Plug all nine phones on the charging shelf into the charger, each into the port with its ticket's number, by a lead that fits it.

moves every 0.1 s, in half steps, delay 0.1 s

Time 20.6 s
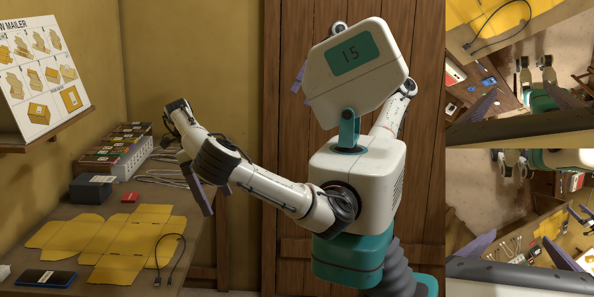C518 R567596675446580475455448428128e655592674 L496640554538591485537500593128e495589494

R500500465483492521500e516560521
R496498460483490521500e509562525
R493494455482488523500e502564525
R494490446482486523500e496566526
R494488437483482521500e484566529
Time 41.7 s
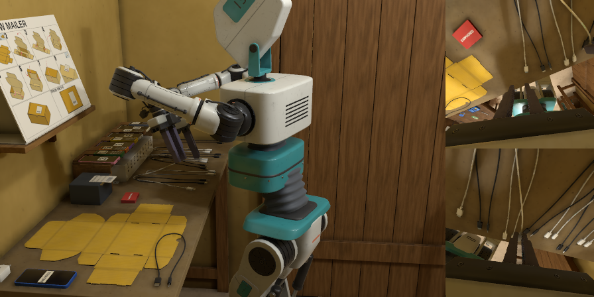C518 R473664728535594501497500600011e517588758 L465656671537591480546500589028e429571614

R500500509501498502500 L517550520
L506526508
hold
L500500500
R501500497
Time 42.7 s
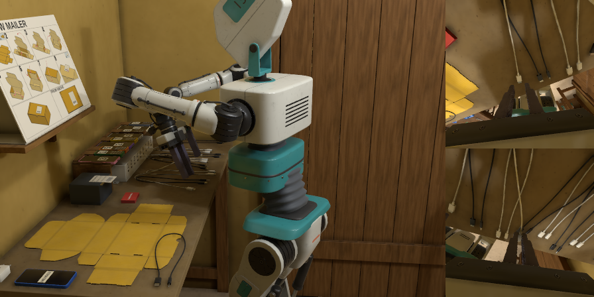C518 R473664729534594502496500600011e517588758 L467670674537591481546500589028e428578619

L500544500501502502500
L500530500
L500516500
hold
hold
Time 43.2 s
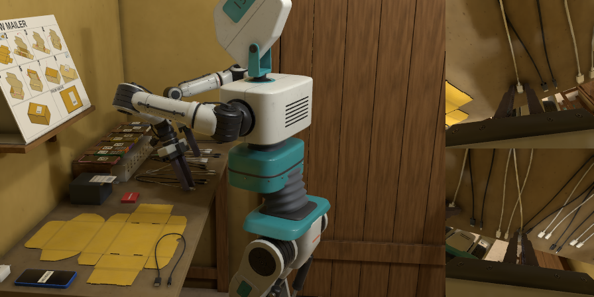C518 R473664729534594502496500600011e517588758 L467678674536591481547500588028e428582621

L500500500500498500472
hold
L500500500500500500500
hold
hold
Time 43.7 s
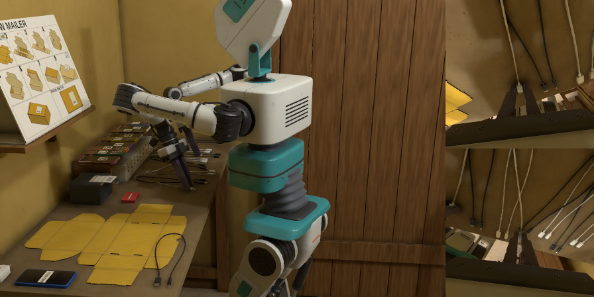C518 R473664729534594501496500600011e517588758 L467678674536591481546500589015e428582621

hold
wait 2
R495482498500512500500 L500476500500498500500
R492462497500528500500 L498446501500494500500
R488442495499544498500 L493420504500478500500e502454465
R486428494499554498500 L489404506500458500500e505444448
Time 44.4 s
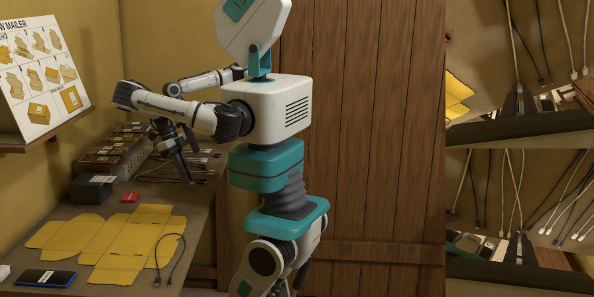C518 R471656728534594494516500599011e518585759 L467667674537592485539500592015e428576617

R483418493502560499500 L485400506499446498500e507444435
R480416492502562499500 L483402507499440498500e511448434
R480416492500562500500 L481402507499440498500e513452434
R481418494500562500500 L482404509499440498500e519454436
R479418495500562500500 L482404509499438498500
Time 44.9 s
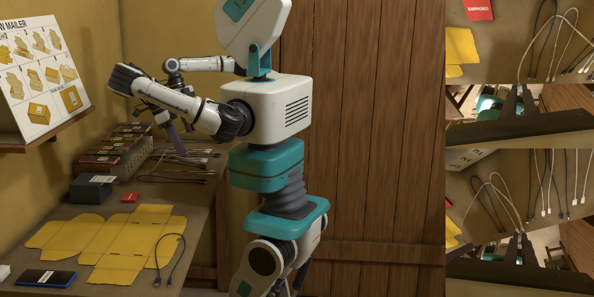C518 R466633726525594477568500573011e522575759 L462639676540591507483500599015e431561598

R478416496500564500500 L480404508500438500500e519474441
R478418496499564498500 L477404508500438500500e521476446
R475420495500562500500 L474406507499438498500e530466453
R466426495500564500500 L467412506499438498500e533460460
R460436496500566500500 L458420506500436500500e526472468
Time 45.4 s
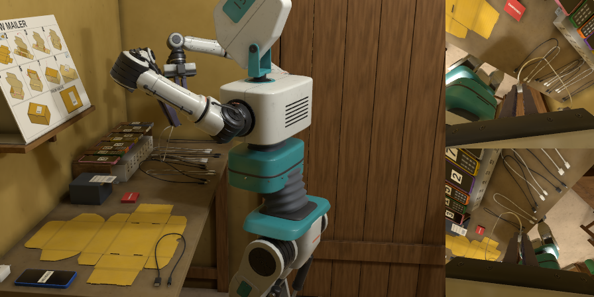C518 R457609725505594466599500514011e526565757 L454611678528591531426500567015e438552583

R446452496500564500500 L443436507500434500500e518486475
R436464497500564500500 L427452507499432498500
R428484499500566500500e485480476 L412472505500434500500
R425502499500566500500e486484478 L402486506501436502500e503498496
R429520498501566502500e488494486 L397494506500436500500
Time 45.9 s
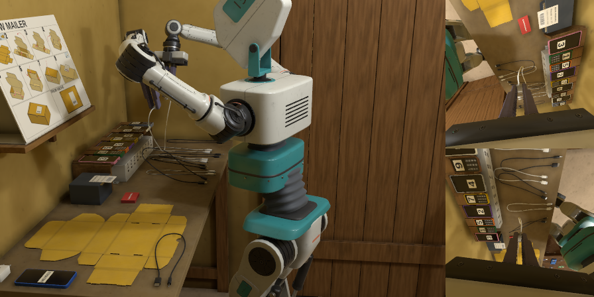C518 R441603724486594468591499458011e522559751 L434601680507591541401500516015e442549579

R437538501501566502500e495500494 L394500504500438500500
R452554503500566500500e503500501 L394500504499438503500e499496519
R463566503500566500500e505500504 L395500503499438503500e491502527
R471574504501564502500e506498503 L399508501500436500500
R476580506500562500500e502498499 L402516499501436502500e491502534
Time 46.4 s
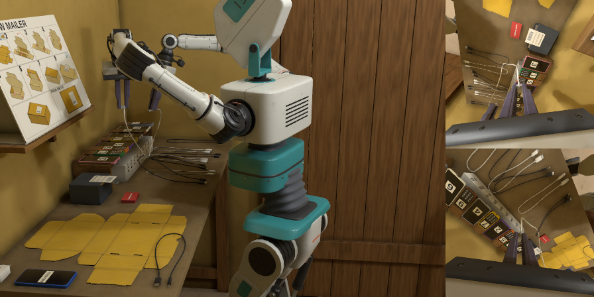C518 R428619725470594483549500413011e522559750 L404602681483591537410501457015e441548585

R480582506498562501500e493496490 L413530498501434502500e483512536
R480584506500562500500 L428548497501432502500e482516539
R479582507500556500500 L446566496501434502500e479522538
R476576506500548500500 L459580494501436502500e481522541
R473568505500534500500 L470588495500438500500e480528544
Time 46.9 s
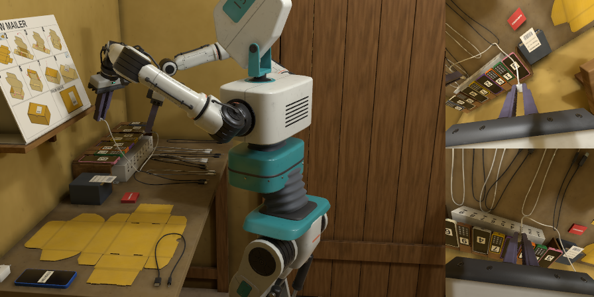C518 R422641727465594501497500400011e516559744 L386617680463591520453500412015e436553596

R469558505501520502500 L479586495500442500500e481530546
R471544504e471538492 L487568496500456500500e484528535
R479530502500502500500e479540504 L491544496500472500500e487526523
R489514501e491524505 L497520499500486500500e491516509
R496504500
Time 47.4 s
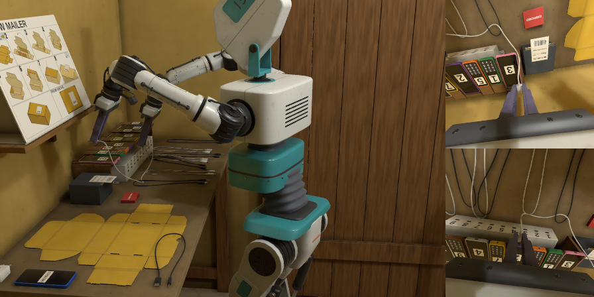C518 R415652728466594504487500401011e509568742 L382632679459591505487500401015e432560604

hold
L500500500
hold
hold
hold
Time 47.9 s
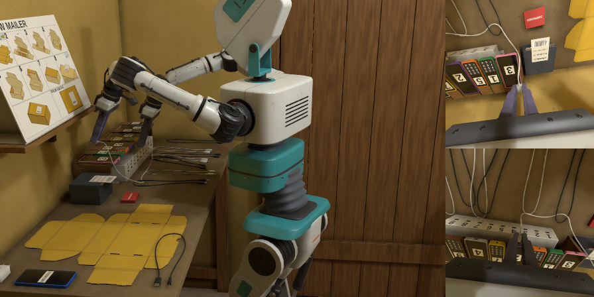C518 R415652728465594504488500401011e508568742 L382632679459591505487500401015e432560604

hold
hold
R491500500
R483500498
R483502498501500502500
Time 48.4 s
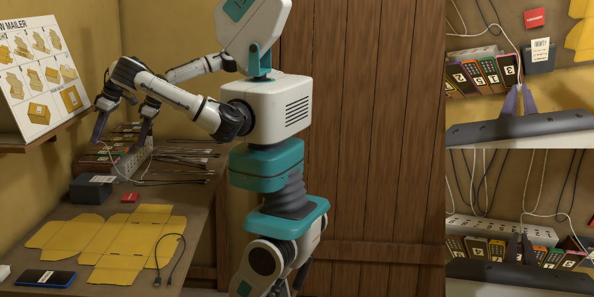C518 R413652727466594504488500401011e507569741 L382632679459591505487500401015e432560604

R487502500
R488498504499500503500
R486496503500500504500
R484496504
hold
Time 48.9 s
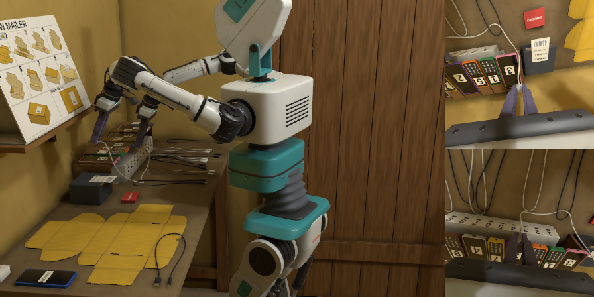C518 R412653728465594505488500401011e506571740 L383632679458591505487500401015e432560604

hold
hold
R479492502500500509500
R471490504501500511500
R471490504
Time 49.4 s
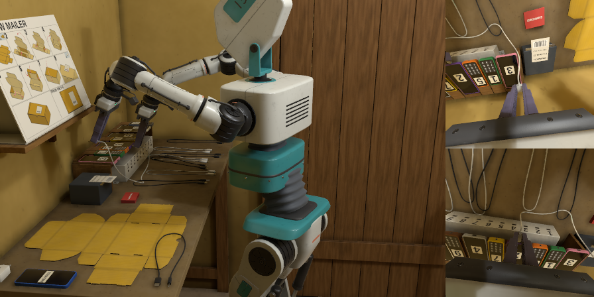C518 R411652728465593505487500401011e506571740 L383632679458591505487500401015e432560604

hold
hold
hold
R488496502500500504500
R497498499498500501510
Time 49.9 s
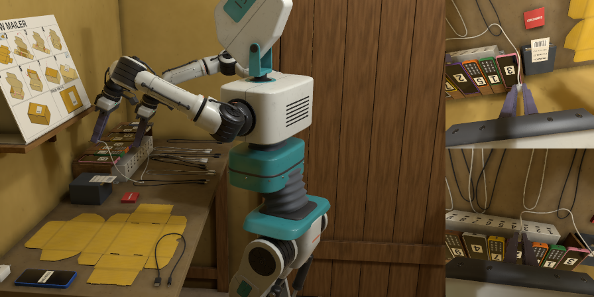C518 R411652728465594505487500401011e505572740 L383632679458591505487500401015e432560604

R499500498
hold
R498498501501500502500
R503496501 L504500503
R509480500 L519506515
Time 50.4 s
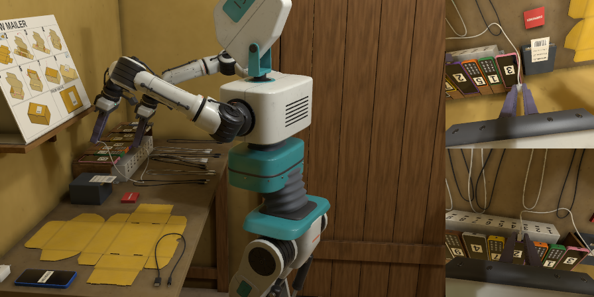C518 R411652728465594505487500401021e506571740 L382632679459591505487500401015e432560604

R517460507 L541512531
R526454534e532468522 L565520547
R532462562e541476535 L579524560
R532480583e541494544 L583526565
R528494593e536506544 L585526564
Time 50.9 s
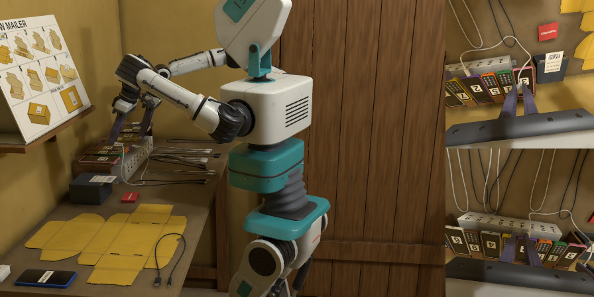C518 R418642740464593505487500401021e515565748 L400638692458591505487499401015e435559616

R527502594e533512542 L585528564
R524502589e530516536 L582530563
R519502571e522512525 L576536560
R513500547 L565546552
R506500524 L530564532
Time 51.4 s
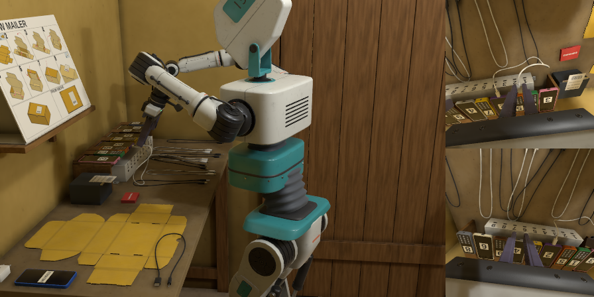C518 R424643761465593504487500401021e522569756 L422648709458591505487499401015e441562635

L493578513e496538527
L475578504502500499500e492538515
L472568503e490538512
L474554502
L479538502
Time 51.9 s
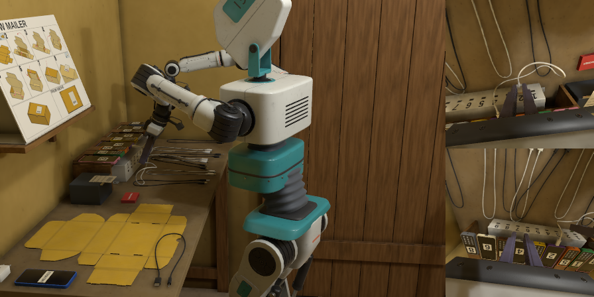C518 R424643762465593505487500401021e522569757 L417667711459591505487500401015e439572640

L488520502
L496506502
hold
hold
hold
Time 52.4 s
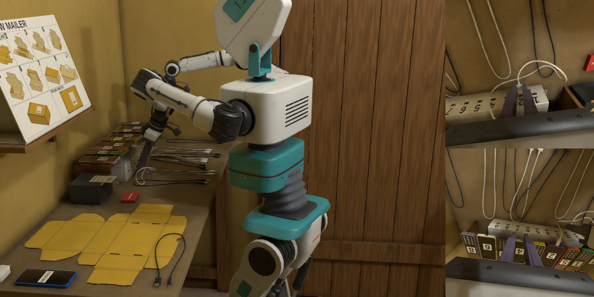C518 R424643762465593505487500401021e522569757 L416670711459591505487500401015e439575641

hold
L492498502501498502500
L484498504
L484500504
L486498503499500503500
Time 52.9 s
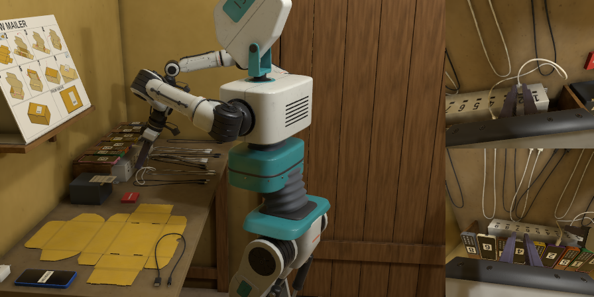C518 R424643762465593505487500401021e522569757 L413670712458591505488500401015e439575641

L485498501
L480496501500500504500
hold
hold
hold
L478496500503500505500
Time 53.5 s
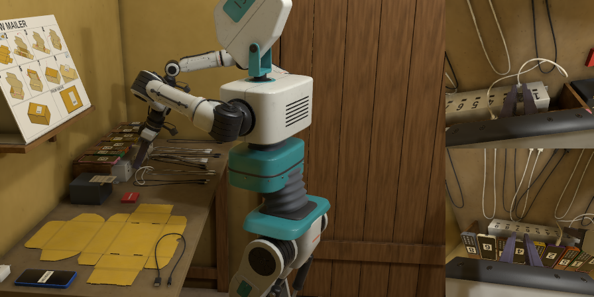C518 R424643762465593505487500401021e522569757 L412670712458590505488499401015e439576641

L469494501502500508500
L462494502e494512497
L460494501501498511500e492514493
L462494500
hold
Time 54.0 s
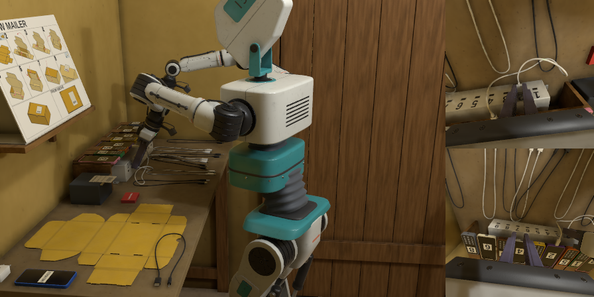C518 R425642762465593505487500401021e522569757 L411670712457590505487500401015e437578640

hold
L481496499501498506500
L497498499501498502510
L500498500
hold
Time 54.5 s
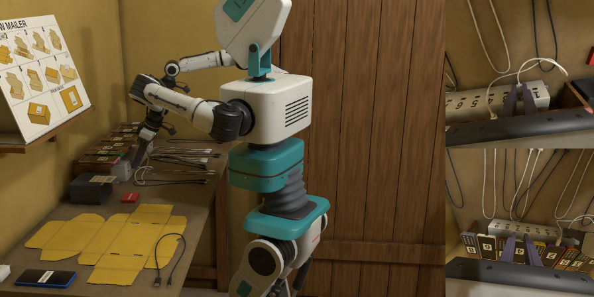C518 R424643762465594505487500401021e522569757 L411670712458591505488500401015e437578640

hold
hold
L502502499500500500500
R502500499500498500500 L504498498
R510498493500486500500 L512476498
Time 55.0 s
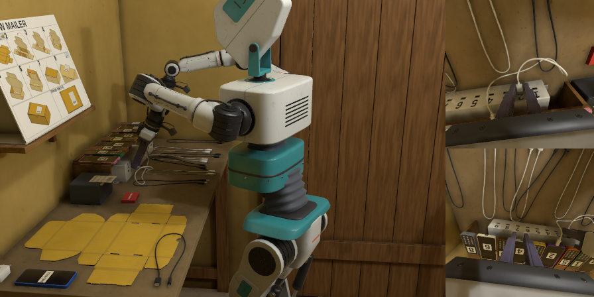C518 R424643762465594504488500401021e522569757 L411669712457590505488500401025e437578640

R519496485499472503500 L524450499
R534494478499454503500 L537420497e511448486
R543494471499438503500 L547400496500508500500e514434479
R548494466499432503500 L549396495500528500500e506434459
R550494465499432503500 L542406494498548501500e495446439
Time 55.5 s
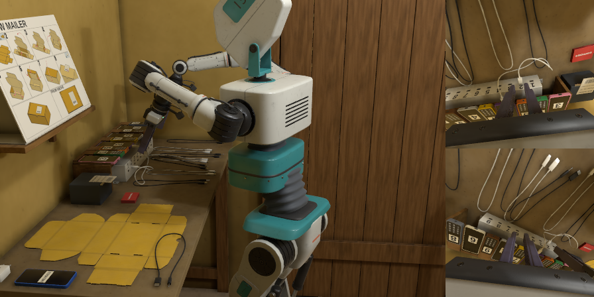C518 R434641755465593487534500406021e532572764 L421647711457590510478500402025e439564634

R550494465498432501500 L536418495500562500500e487462428
R553496468498430501500 L533428494500570500500e484474421
R553494468496430502500 L537436492501572502500e483486423
R555494467496430502500 L543442491501572502500e483496428
R554494470496430502500 L548452488501574502500e483506432
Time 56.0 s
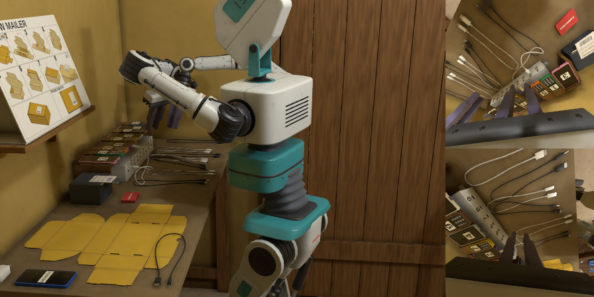C518 R448640746479592466585500447021e538577769 L432627709471589535423500436025e435557613

R554494470498430501500 L557464484501574502500
R555494471497430499500e489506497 L565478477502572499500
R557494470497430499500e488502495 L570490475502572499500
R556494473496430500500e486502494 L572504474503574501500
R557494475497430499500e483504493 L570518475502574499500
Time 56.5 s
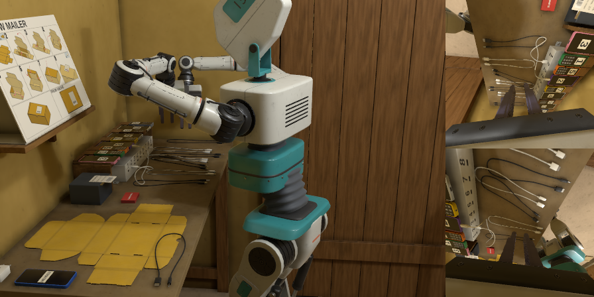C518 R464638737505590457599500512021e536579768 L450622703500588548400500501025e430564598

R557494475497432499500e486502494 L564530476502574499500
R555496476496432497500e486496491 L556542478502574499500
R556494478496430497500 L548556480502574499500
R555494480498430496500 L539566480502572499500
R555494480498432496500 L537570481502572499500
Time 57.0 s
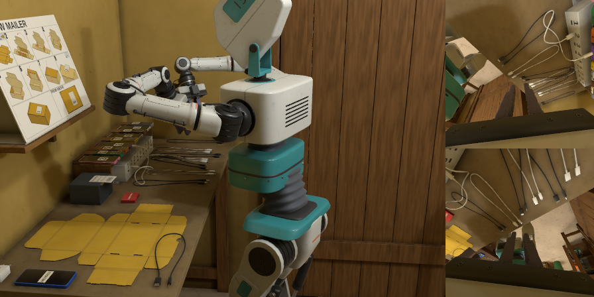C518 R479636731532589468570500571021e531578766 L465635696532587537425500566025e424580599

R553494481498432496500e490480489 L535570480501572497500e494554537
R552494482498434496500e492462484 L535570480501572497500e496548545
R548492484498438496500e495456482 L532570479502572499500e500548552
R536496488499452498500e498470488 L529570478502572499500e504546556
R523498492499468498500e496488493 L527566479501568497500e509542556
